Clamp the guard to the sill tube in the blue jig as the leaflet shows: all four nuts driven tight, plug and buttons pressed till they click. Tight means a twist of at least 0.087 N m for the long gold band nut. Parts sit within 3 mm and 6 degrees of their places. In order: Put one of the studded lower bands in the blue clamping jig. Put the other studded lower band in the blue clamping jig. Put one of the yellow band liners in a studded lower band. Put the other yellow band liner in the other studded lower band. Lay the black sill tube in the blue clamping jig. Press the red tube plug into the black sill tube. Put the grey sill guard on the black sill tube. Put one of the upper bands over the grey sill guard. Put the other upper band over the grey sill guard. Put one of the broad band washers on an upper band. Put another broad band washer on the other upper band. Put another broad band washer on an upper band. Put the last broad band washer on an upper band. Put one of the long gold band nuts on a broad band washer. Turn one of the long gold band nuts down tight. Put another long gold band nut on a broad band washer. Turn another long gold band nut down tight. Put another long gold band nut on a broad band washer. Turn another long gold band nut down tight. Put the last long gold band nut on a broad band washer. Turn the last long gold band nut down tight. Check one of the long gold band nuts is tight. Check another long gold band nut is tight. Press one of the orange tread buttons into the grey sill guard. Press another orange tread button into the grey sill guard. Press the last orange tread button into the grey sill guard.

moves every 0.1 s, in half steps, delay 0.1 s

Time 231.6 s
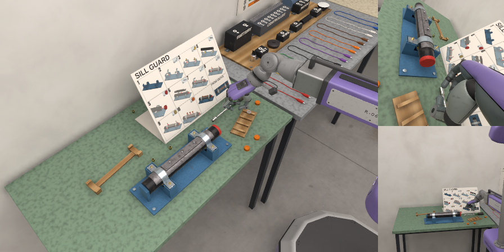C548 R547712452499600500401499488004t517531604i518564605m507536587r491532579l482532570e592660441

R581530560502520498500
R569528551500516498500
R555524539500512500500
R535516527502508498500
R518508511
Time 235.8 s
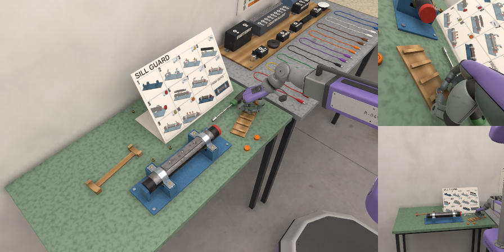C548 R563732467500600500400500503000t518534604i519560604m507534583r492531575l483531566e607677451

Rm500499496r500499496l501499496
Rm500499496r500499496l501500496
R500488500m500499496r500499496
R500476500m500499496r500499496l500500498
R502462500i500495498m500499496r500499496l500500498
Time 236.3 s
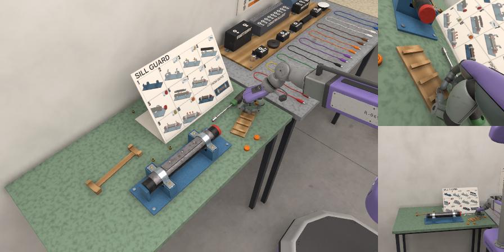C548 R563731467500600500400500503000t518535604i519560604m507532577r492529570l484531560e607677451

R502454500
R502454500m500500497r500500496l500501499
R502462500
R502476502
hold
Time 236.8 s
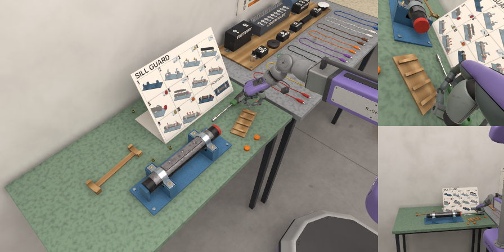C548 R563722467500600500400500503000t518535604i519560604m507532572r492529566l483531557e607669451

hold
hold
B504500500
B515501500
B528501500
B534501500
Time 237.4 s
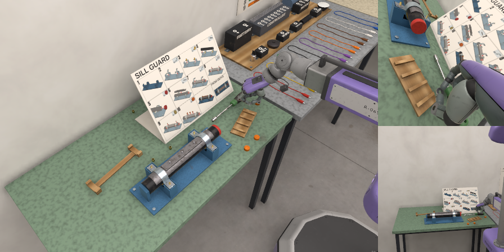C548 R561721469500600500400500503000t518535604i519560604m507532572r492529566l483531557e606668452

B528501500
B515501500
hold
hold
hold
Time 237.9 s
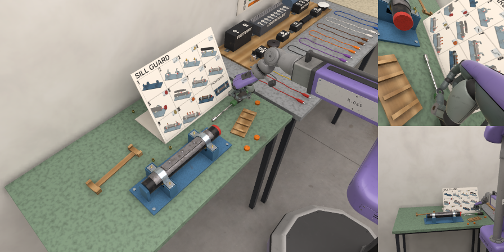C548 R553721475500600500400500503000t518535604i519560604m507532572r492529566l483531557e597668459

hold
R500500500
hold
hold
R481494481500490500500
R459492460500480500500
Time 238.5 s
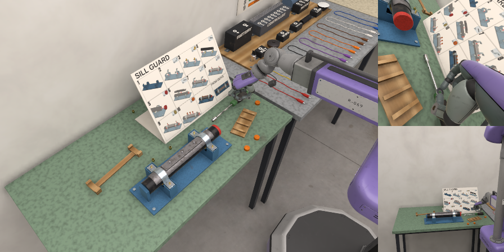C548 R553721475500600500400500502000t518535604i519560604m507532572r492529566l483531557e597668459

R437488439500470498500
R427486429500464498500
R420484424500462500500
R420486420498460500500
R420486420498460500500
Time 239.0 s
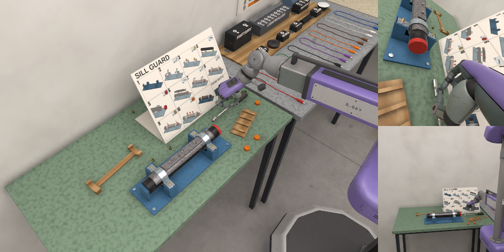C548 R537718460501600501403501476000t518535604i519560604m507532572r492529566l483531557e583666454

R420484422498460500500
R420484424498462502500
R420486424498462502500
R422486424498462502500
R425486427498462502500t499503498i501495497r500500498
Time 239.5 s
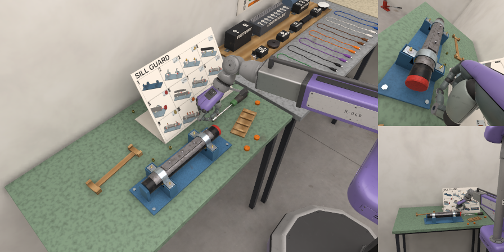C548 R517715441501600501416502446000t518535604i519560604m507532572r492529566l483531557e561663446

R437486438498468502500
R451490451498474502500
R473492472
R490496489498494500500t500502498i501496498r500501499l501500502
Rt500501499i501497499m500501503r500501501l501500504
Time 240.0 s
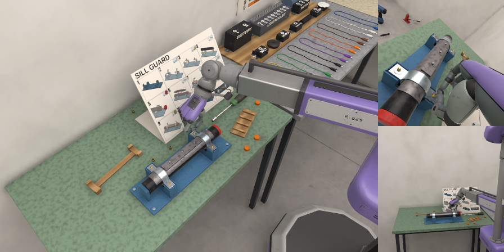C548 R505713429500600501429501429000t517535604i519560604m507532572r492529565l483531557e544662439

Rm500501504r499501502l500500505
Ri500497498m500501505r499500502
Rr499500501l500500504
hold
R504496501
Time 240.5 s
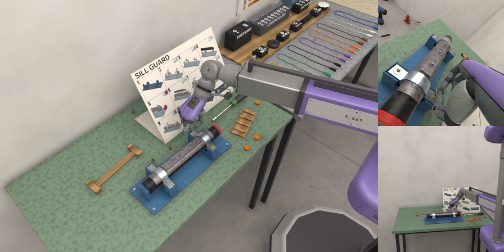C548 R505713429500600500430500429000t517535604i519560604m507533577r492530569l483531562e544662439

hold
hold
hold
R504504501500500502500
R509508503
R511512504
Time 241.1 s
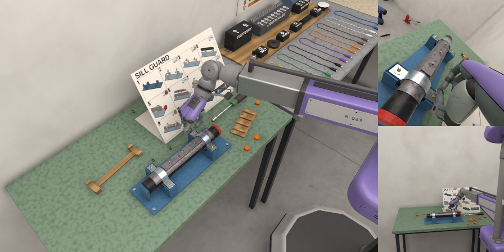C548 R505714429500600500430500429000t517535604i519560604m507533577r491530570l483531562e544662440

R511512502502500500500
R506510501
R500508500
R498504500
R496504501
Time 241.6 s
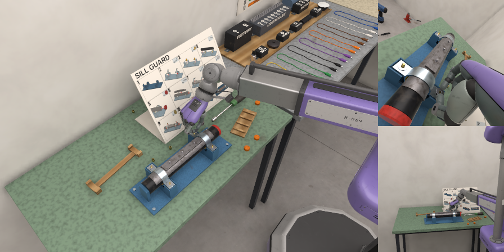C548 R506717429500600501430501429000t517535604i519560604m507533577r491530570l483531562e545664439

R498504500
R498504500
hold
R502502500
R504502501
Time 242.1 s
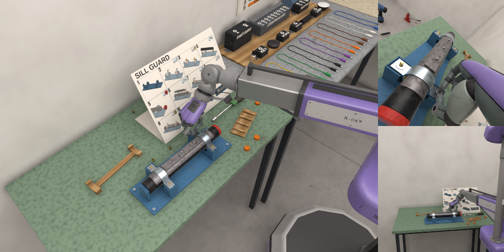C548 R505718429500600501430501429000t517535605i519560604m507533577r491530570l483531562e544665439

R504502501
R504500501
hold
hold
Ri500498499r500500499l500500501
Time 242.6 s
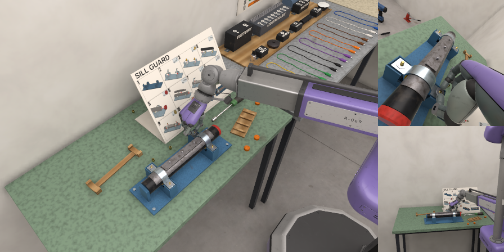C548 R505719429500600501430501429000t517535604i519560604m507533577r491530570l483531562e544666439

Rt500500501i500499500r500501500l499500500
Rt500499500i500501500r500500499l501500500
Rr500499500l501500500
Rt500498500i500501500r500499500l501500500
R502496500t500498500i500502500
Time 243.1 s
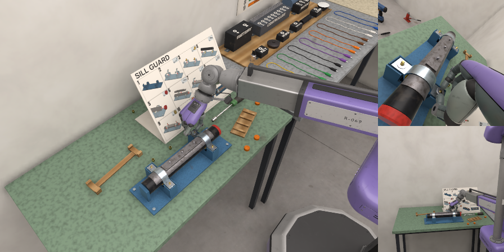C548 R505719429500600501430501429000t517534604i519562604m507533577r492530570l483531562e544666439

R502490500t500497500m500500502r500501501l500500502
R502486500m500501504r500501503l500501504
R502478502i499501501m500501505l500501504
R504472501m500501505r500501503l500501504
R504464499m499501504r500501503
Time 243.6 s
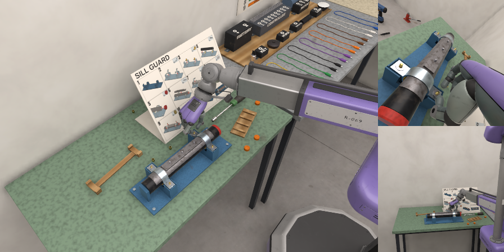C548 R505716429500600501430501429002t517531604i518564605m507534581r492530573l482531565e544664439

R504460499r500501503l500501502
R502470500m500501503l500501502
R502486502m500501502r500500502l500501504
hold
Rm500501501l500500502
Rm500501501
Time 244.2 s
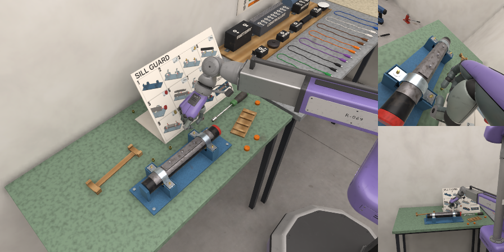C548 R505710429500600501430501429003t517531604i518564605m506536586r492531578l482532570e545659439

Rt501499501i500502502
Rt501493506i498510509
Rt502482514i497524514
Rt500468517i498531512
Rt499470512i500526505
Rt497476504
Ri500508498
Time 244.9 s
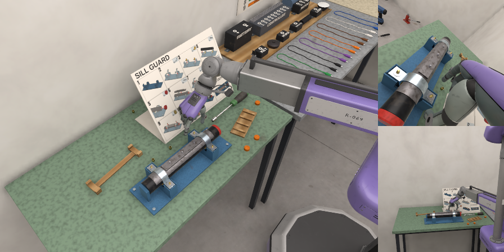C548 R505710429500600501430501429048t518502622i515596621m506536587r492531578l482532570e545659439

hold
Rt499498500
R498490498500508502500t499504500i500496501
R485478494500522502500t499508500i500492502
R476472492498534502500t500511500i500490503
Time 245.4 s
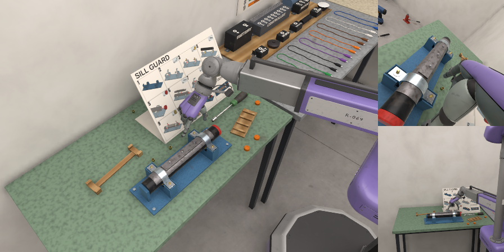C548 R505710429500600501429501430063t515491622i515602619m506536587r492531578l482532570e545658439

R470474491498540500500t500511500
R472482492498540500500t500511500i500495501
R470490493500540500500t500511500i500494501
R472496490500540502500t500509500i500492501
R472502490500540502500t500507500i500492501
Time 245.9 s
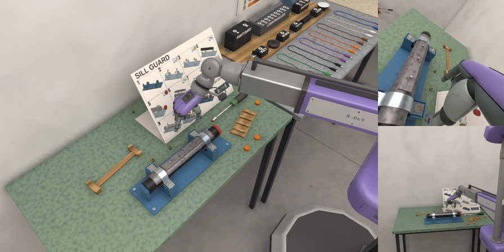C548 R498705427500600500411500455040t515508622i515591622m506536587r492531578l482532570e544655432

R472506490500540502500t500505500i500491501
R472510492500540502500t500504500i500491501
R472516492500540502500t500504500i500490500
R472522490500540500500t500505500i500490500
R470528491500540500500t500506500i500494500
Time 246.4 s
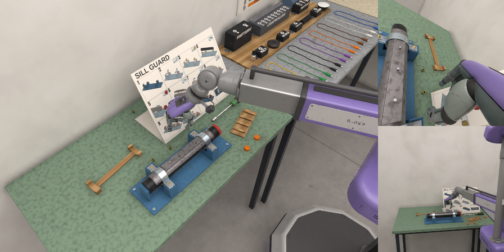C548 R490707425500600500401500487025t515517622i516577623m506536587r492531578l482532570e541657423

R470532491500538502500t500506500i500494500
R472538492500536502500t500506500i500494500
R476542492500534502500t500503500
R483532495500526500500t500505500
R493518497t500502499i500498500
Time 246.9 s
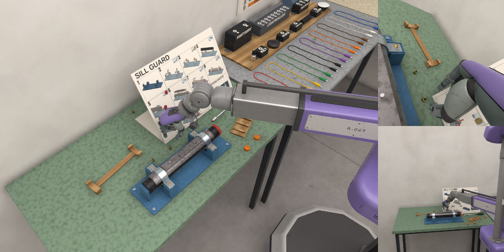C548 R482717423499600499402500521011t515525622i516566623m506536587r492531578l482532570e534666413

Rt500507498i500493499m500499498r500499498l501500499
Rt500502500i499500500m500501500r499500500l500500501
Ri500502500
R502500500m500501501
R502520502500506500500
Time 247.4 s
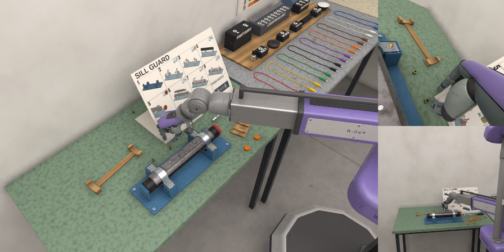C548 R482719422500600500403500524006t515529622i515564622m506536586r491531578l482532570e534666413

R504542501502512500500
R504550501502512500500
R504546501
R502534502
R502526502500502500500
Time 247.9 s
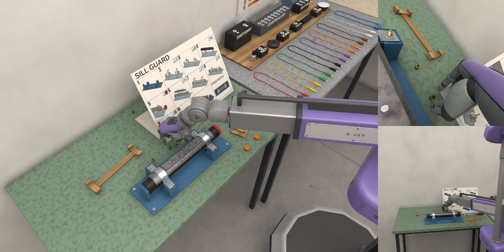C548 R482727423500600500405500530008t515528622i516566622m506537587r491531579l481532571e534674411

R502512500
hold
hold
hold
Rt500505499i500501500
Rt500506500i500499500
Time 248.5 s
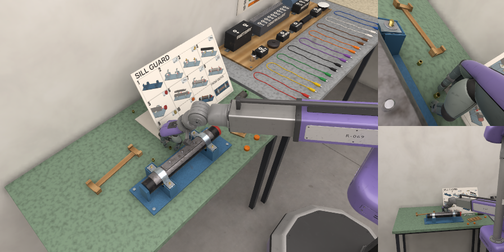C548 R482731423500600500405500531008t515529622i516566622m506537587r491531579l481532571e534677411

Rt500506500i500499500
Rt500504500
Rt500504500i500499500
Rt500504500
Rt500504500i500499500
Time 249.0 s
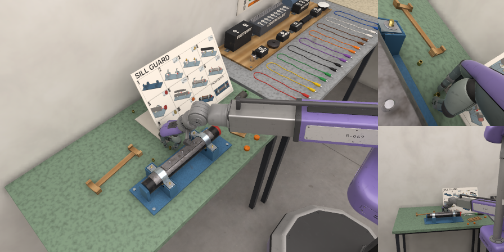C548 R482731423500600500405500531000t515536622i516565623m506537587r491531579l481532571e534677411

Rt500504500i500498500
Rt500504500
Rt499504500i500496500
Rt500505499i501495499
Rt500502499i500499500
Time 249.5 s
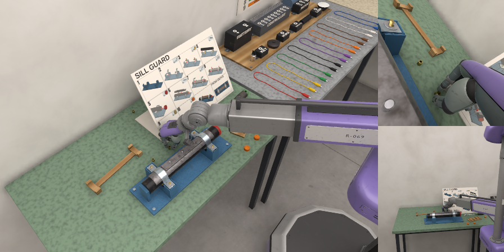C548 R482731423500600500405500531000t515540623i516563622m506537587r491531579l481532571e534677411

Rt501507497i501495499m500498498r501500498l501500499
Rt501511495i501492498m500498496r501499496l502499496
Ri501491498m500498496
Rt500509496m500498496r500499496l502499496
Rm500498496r500499496l502500496
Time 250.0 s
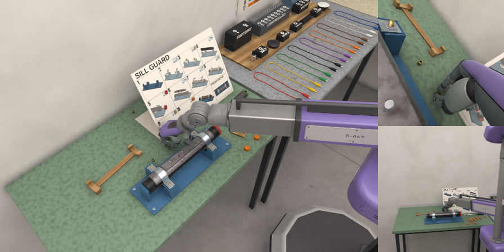C548 R482731423500600500405500531000t516541622i516562622m506536585r492530575l483531567e534677411

Rm500498496r500499496l502500496
Rm500498496r500499496l501499496
R502494500m500498496r500499496l500499496
R502478500
R504458501500498502500m501499496r500499496l500500497
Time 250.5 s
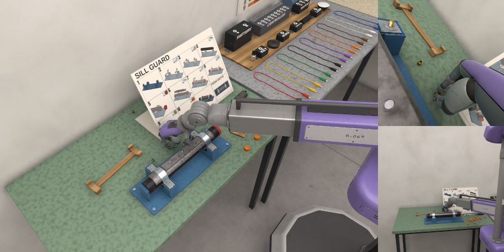C548 R482731423500600500405500531000t516541622i516561622m506535581r492529570l484530561e534677411

R511436502500488502500m501499496r500499496
R519426505500478500500
R525438506500466500500m500499496r500500496l500501499
R530456507500460500500
R532470507500458500500m500499496
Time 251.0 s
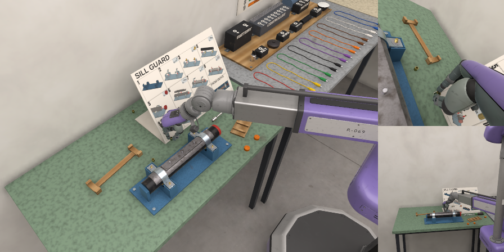C548 R485717423500600501401499515000t516541622i516561622m507534578r492528566l483531557e537666414

R534476509498458500500m500499496r500501497
R534478509498458500500
R534480509498458500500t501508497m500499496l501500500
R532482507500456500500m500499496
R532484509500456500500
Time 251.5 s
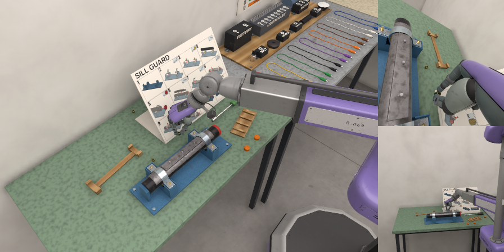C548 R493712425499600500402499480000t515541622i516561622m507533573r493529564l483531556e543661424

R532486509500458498500
R534486509500458498500
R534488507498458498500
R534490509498458500500
R532492509500458498500
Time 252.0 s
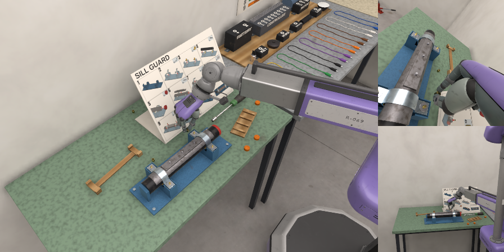C548 R500709427499600500415499447000t515541622i516561622m507532571r493529564l483531556e545658433

R532494509500460498500
R521496505500472498500
R511498504
hold
hold
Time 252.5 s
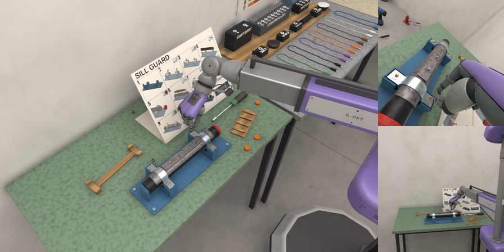C548 R505708428500600500430500429000t515541622i516561622m507532571r493529564l483531556e544658439

R504500501
R507504503498500500500
R509506505496500501500
R509508507
R507508505
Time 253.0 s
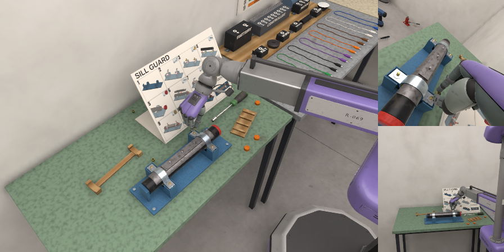C548 R505709428500600499430499429000t515541622i516561622m507532571r493529564l483531556e545659440

R505510503
R502510502
R502508500
R502506500
R502506500500500502500
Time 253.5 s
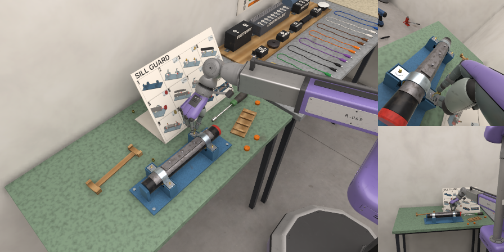C548 R506712429500600498430499429000t515541622i516561622m507532571r493529564l483531556e545661440

R502506502
R504504501
R502502502t502508497
R502502500
R502502500
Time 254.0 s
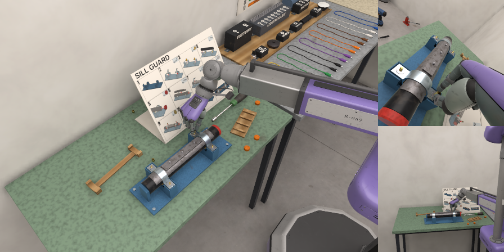C548 R506714429499600499430498429000t516541622i516562622m507532571r493529564l483531556e546662440

R504502499
hold
R502498500
hold
R502498502
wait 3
R502500498502502500500
R499502496502502498500
hold
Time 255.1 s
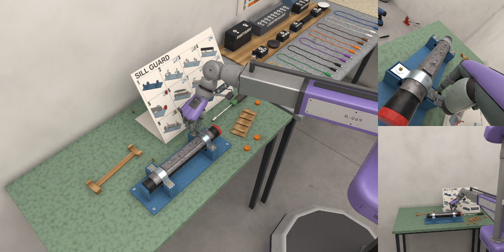C548 R506714429499600499430499429000t516541622i516561622m507532571r493529564l483531556e545663440

hold
hold
Rt501504498i501496499m500500502r500500502l500500502
Rt500496500i500504500m500501503r500500503l500500503
Rt499496500i501505500m500501505r500500504l500500504
Rt495497500i504504500m500501504r500501504
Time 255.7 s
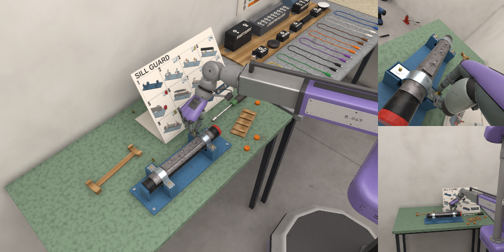C548 R505714429500600499429500429000t516538622i516562622m507533573r493529566l483531558e545663440

Rt492501500i508500500m500501504r500501503l500500503
Rt490504500i509496500r500501503
Rt493506500i506495500m500500502l500501502
Rt499507499i501493499m500500502r500500502
Rt506511498i497491498l500500502
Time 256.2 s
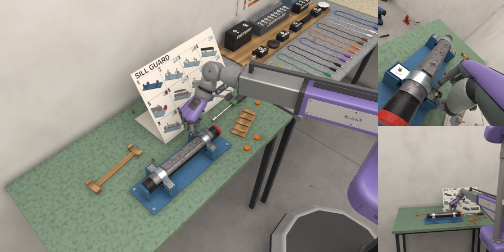C548 R505715428500600499429500429000t505538623i526561622m507535577r493530571l483531562e545663440

Rt508514497i495490498m500500502r499500501
Rt509510498i497494499r499500501l500500501
Ri498496499
Rt507510497i498495499m500499502r500500501
Rt507511496i497495498l500500501
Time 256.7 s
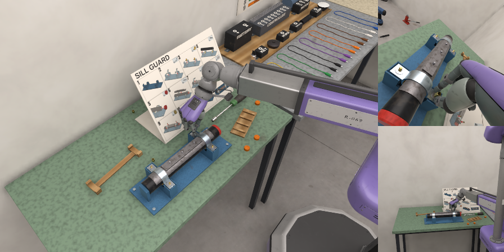C548 R505714428500600499429500429000t510539623i522556621m507536578r492530572l483531563e545663440

Rt507511495m500499502
Rt507512495i497493498
Rt507512495
Rm499500502
Rt506512495
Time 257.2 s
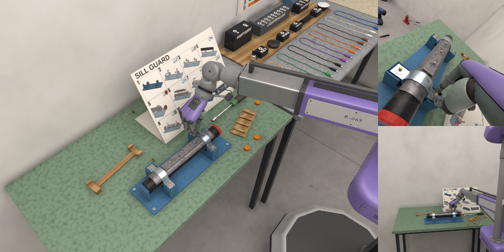C548 R505715428500600499429500429000t514539623i518559622m507535579r492530573l482531564e545663440

Rt502501499i498503500
Rt502498499i498506500m500500501r500501501
Rt501497499i498506500
Rt498498499i502504500
Rt493500500i507501500
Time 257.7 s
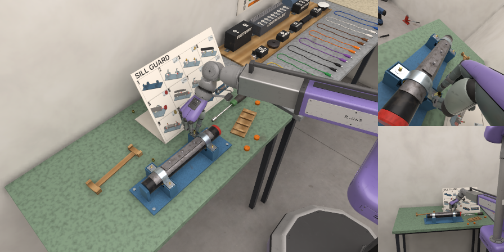C548 R505715428500600499429500429000t516536622i515564622m506535580r492531574l482531564e545663440

Rt490503500i510497500
Rt490505500i509495500
Rt496507499i503494499
Rt503510498i498492498
Rt507513497i495490497
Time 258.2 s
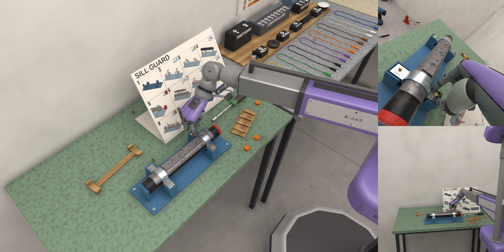C548 R505715428500600499429500429000t506538622i526559622m506536581r492531574l483531564e545663440

Rt509511498i496493498
hold
Rt507510497i498496499
Rt507511496
Ri498494498
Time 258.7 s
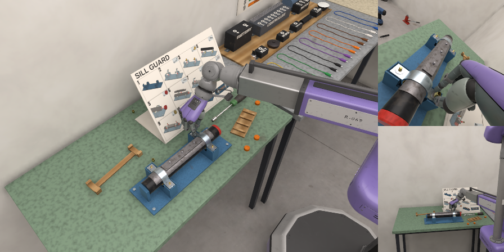C548 R505715428500600499429500429000t511539623i521557622m506536581r492531574l483531564e545663440

Rt507511495i497493498
hold
Rt507512495i498492498
hold
Rt503501499i498502500
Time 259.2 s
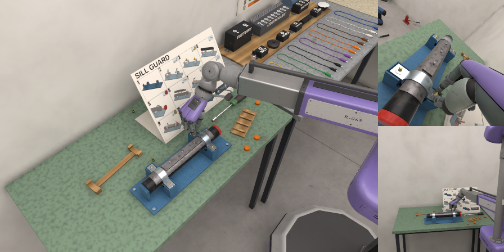C548 R505715428500600499429500429000t514539623i517559622m506535580r492531574l483531564e545663440

Rt502499499i498505500
Rt502497499i499506500
Rt500498499i501505500
Rt495499500i505502500
Rt490502500i509498499
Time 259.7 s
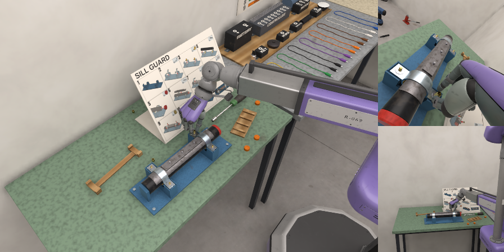C548 R505715428500600499429500429000t516536622i516565623m506535581r492531574l483531564e545663440

Rt489505500i510496499
Rt494506499i506495499
Rt500508499i500493499
Rt506512498i496490498
Rt508513497i495490497
